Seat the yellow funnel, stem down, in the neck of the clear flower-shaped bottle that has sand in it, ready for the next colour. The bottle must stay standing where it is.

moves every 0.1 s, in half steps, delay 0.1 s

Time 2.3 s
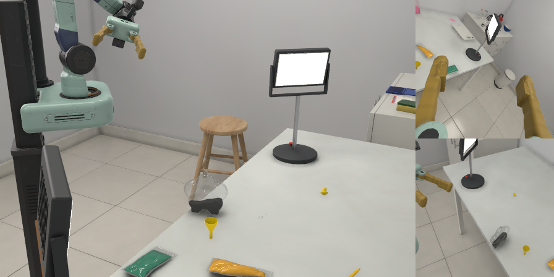C520 R445555549508525403406469484100e402514584

hold
R502504497502502497500
R507510493503506492497
R512516486505512486500
R516522484506516480500
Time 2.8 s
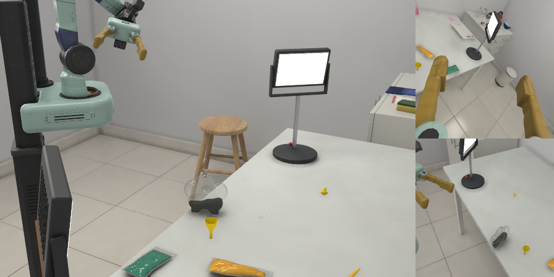C520 R446556548505526404405473487099e404514584

R518528481509518477500
R522532479511520474496
R523532477512522472500
R523532477510522471500
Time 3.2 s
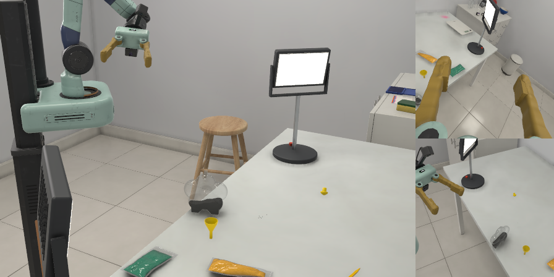C520 R450563544496532405400491501093e411514588

R523534477510520471500
R523534477512520472495
R523534477512522472500
R523534477510522471500
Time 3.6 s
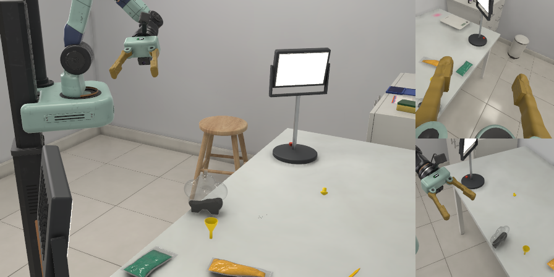C520 R454570538488541410402510518088e420515588

R525534478510522471500
R525534478510522471496
R525534478512522469500
R525534478512522469500
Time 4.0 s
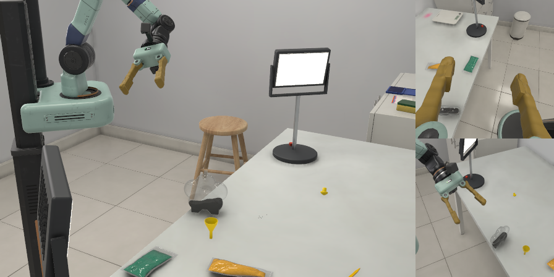C520 R460577533482551416411528536084e428517586

R525532478510520471500
R525534478510520471496
R525534478510522471500
R525534478510522471497
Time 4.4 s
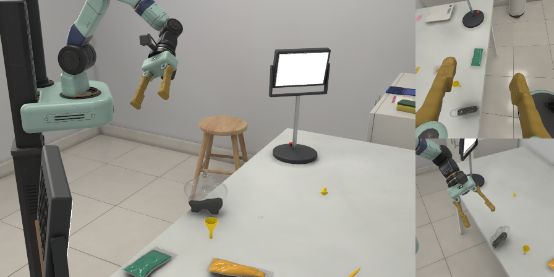C520 R465585529481561423426542552080e434520583

R526534479510522471500
R526534479510522471500
R525534478510522471500
R525534478512522469496
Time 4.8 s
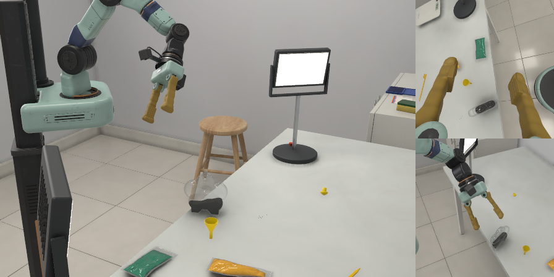C520 R470592524482570431446551567077e439524578

R525534478512522469500
R525534478510522471500
R526534479510522471500
R526534479510522471496
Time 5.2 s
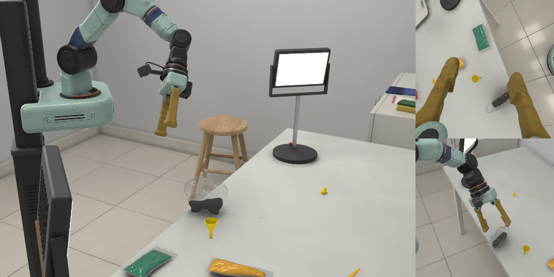C520 R475600519487579440470554578073e442527573

R525534481510522471500
R524534480510522471497
R525534478510522471500
R525534478510522471500
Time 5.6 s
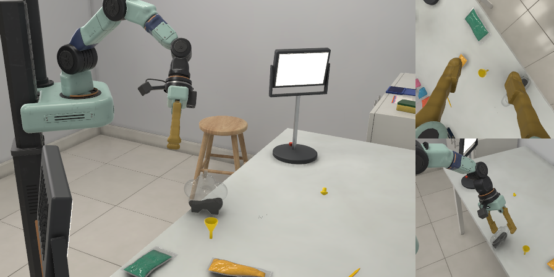C520 R480607514494585448495552586066e444532568

R526534479510522471500
R526534479510522471496
R524536480510522471500
R524536480510522471500
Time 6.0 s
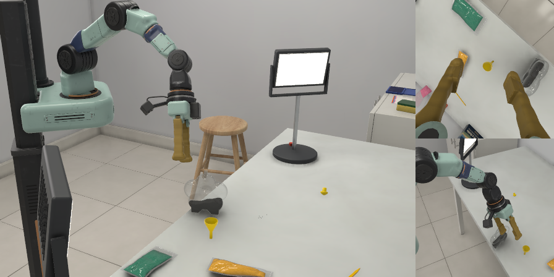C520 R485615510504589455520543588062e446537562

R524536480510522471500
R524536480509522470500
R524536480509524470500
R522536481510524471497
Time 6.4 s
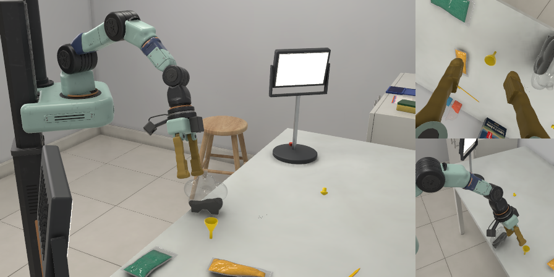C520 R490623505517590460543530585062e447543557

R522536481509522472500
R521536483509522472497
R517536485509520472497
R516532487509518477500
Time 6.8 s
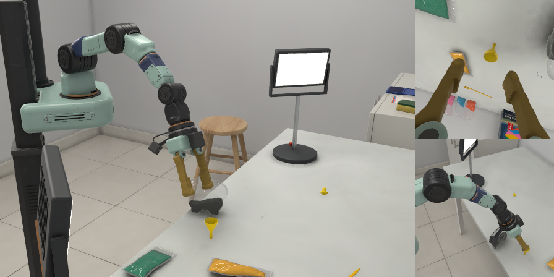C520 R495631502528589463561513578059e447550553

R511526491506514480500
R509520494506512485500
R504514498504508491500
hold
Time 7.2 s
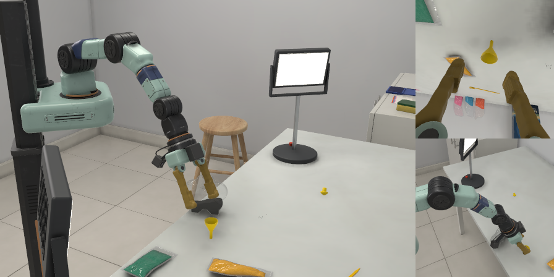C520 R497636500536586464570501571059e447555550

hold
R503502499500500500497
R507514497
R512528496500500500493
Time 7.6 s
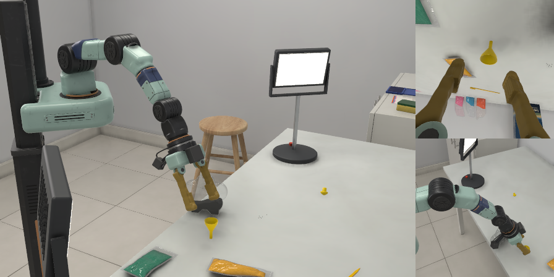C520 R498637500536586464571500571059e447556550

R517538492
R518540491498498499488
R514534490
R510526492500500500500
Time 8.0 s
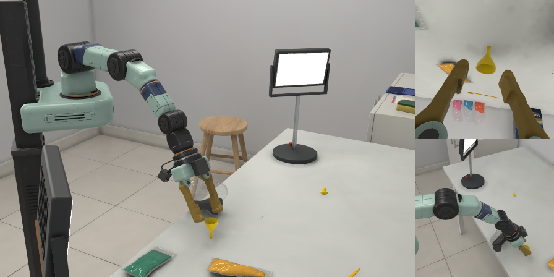C520 R501645498536586464570500571047e448566549

R506516495
R504508498
hold
R501500498
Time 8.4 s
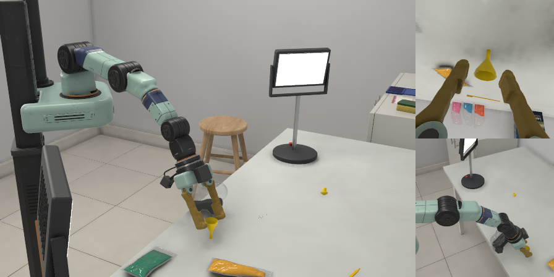C520 R502648497536586464570500571047e448573549

R501500498500500500477
R500500500
hold
hold
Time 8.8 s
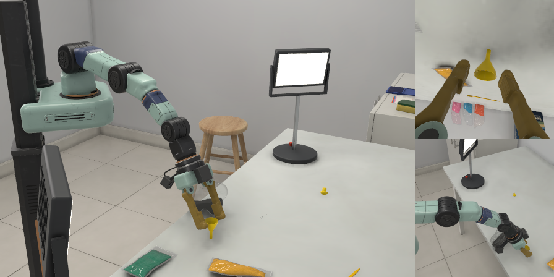C520 R502648497536586464570500571037e448574549

hold
hold
R500500500500500500494
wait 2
R502484497
R505464496
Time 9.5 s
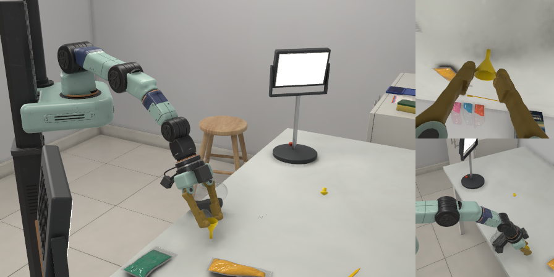C520 R502648497536586464570500571029e448574549

R507442497502502501500
R507430505502506504500
R499420519503512509500
R488418531504520515500
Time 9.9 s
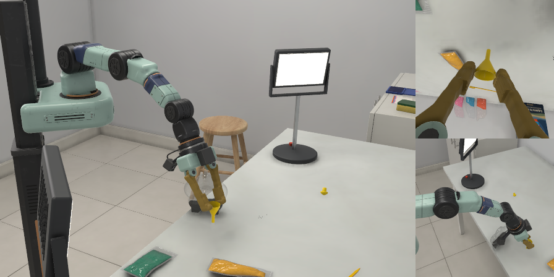C520 R503635497534587464572501569029e449566550

R477432540504526519500
R470452543499530519500
R467468541493532517500
R468476536489532516500
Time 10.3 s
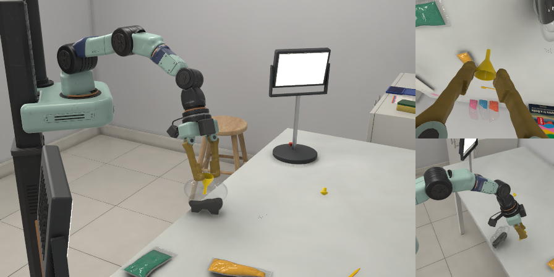C520 R499622505515590459584510554029e451552556

R468478532484530513500
R471480528480528508500
R477480526473526503500
R483480525471522500500
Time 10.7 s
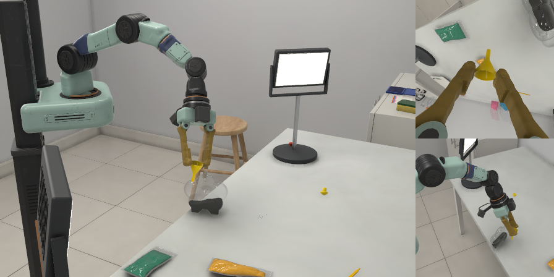C520 R492617512499584446592522533029e452545564

R492482526470518494500
R498484528469514488500
R508484530468508483500
R514488532471502478500
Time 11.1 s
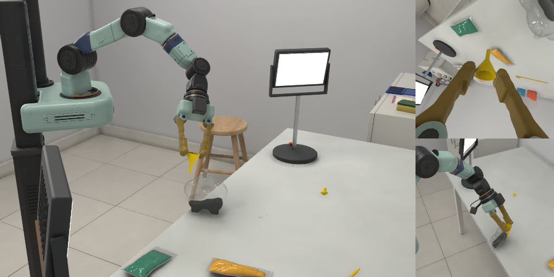C520 R491613517496570428596522517029e454542571

R520494538475496476500
R522500542481494475500
R522510542489492478500
R517516539494492481500
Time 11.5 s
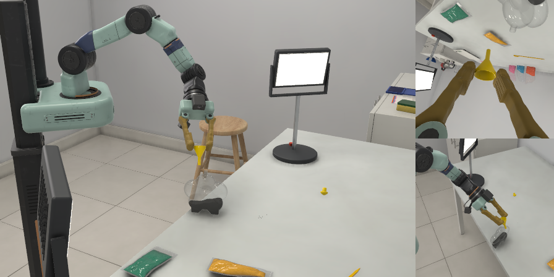C520 R495612526510556418598508517029e455541579

R510518528496494488500
R504518519498496492500
R500512510
hold
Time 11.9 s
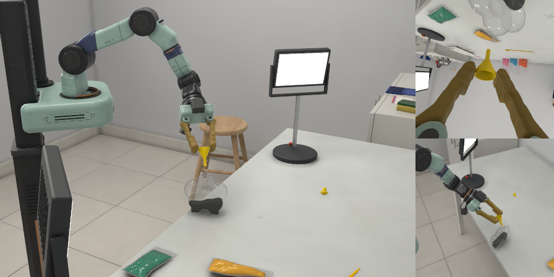C520 R497615531518552417598500521029e457543583

R500500500
hold
hold
R503506499
R503512499498500499500
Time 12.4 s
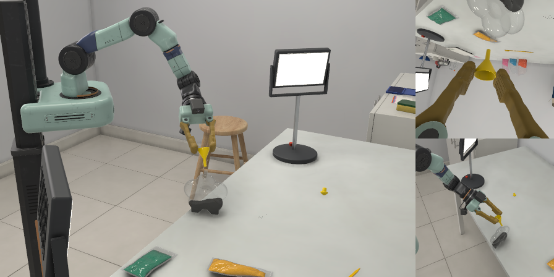C520 R497616531518552417598500521029e457543583

R502514501
R502510504
R502506504
R499504504
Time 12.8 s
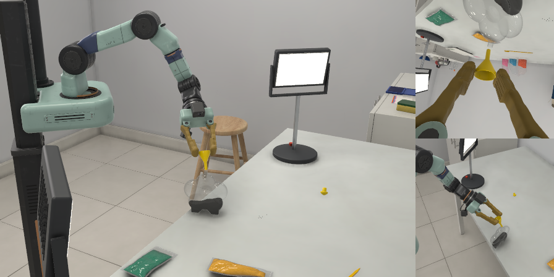C520 R498618532518552416598499521029e458546583

R499504504
R499504504
R499502504
R499502502502500501500
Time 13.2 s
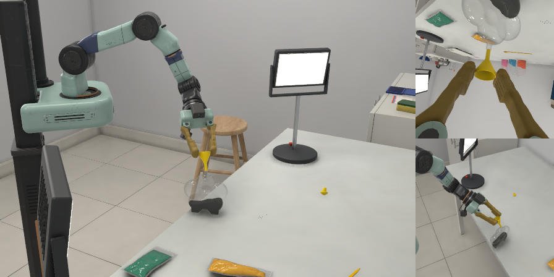C520 R498619533518552416598499521029e459546584

R500500500511500502500
R501500496518500505500
R500498490527500507500
R502498487532500507500
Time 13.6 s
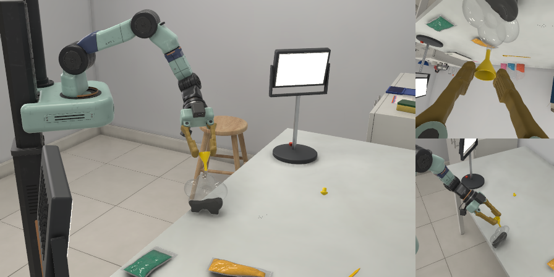C520 R498619533517558420598500521029e458544583

R503498492522500503500
R502498497507500500500
hold
hold
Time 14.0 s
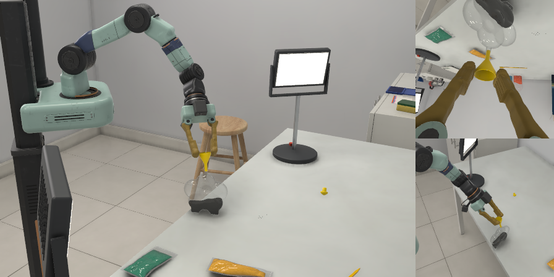C520 R498619531515570430598499521029e455540579

R500500500502500501500
R500500500505500503500
R499500497509500504500
R501498496515500503500
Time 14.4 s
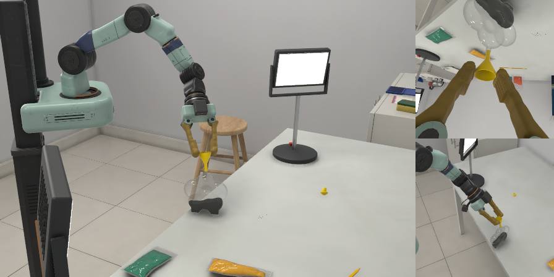C520 R498619531514571431598500521029e455540578

R502500494519500504500
R500500493521500505500
R501502491521500505500
R503502492518500502500
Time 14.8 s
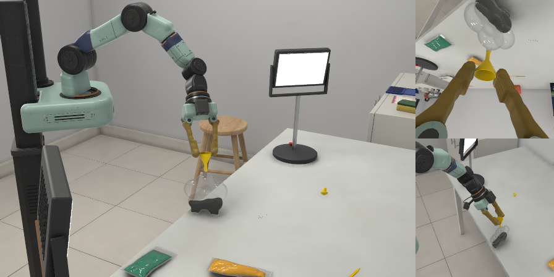C520 R498619530512580441598501521029e453539575

R502502497512500501500
hold
hold
hold
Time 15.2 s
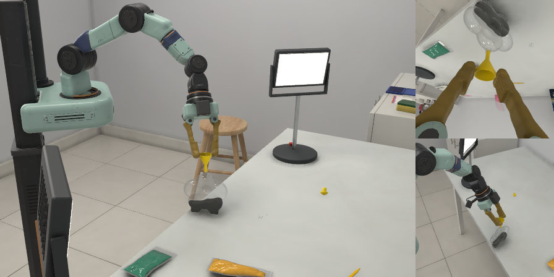C520 R499619529511585448598500521029e453539573

hold
R501504496504500501500
R501506496509500501500
R502510497509500501500
